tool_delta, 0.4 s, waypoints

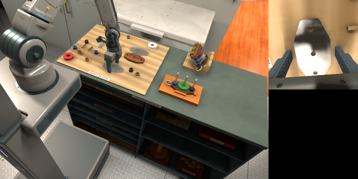R -63 764 823, 0 100 0, 41 0 91, 82. Base. Camera 1585, 6 76 65, 100 -7 0

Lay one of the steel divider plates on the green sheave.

R500500500501500500472
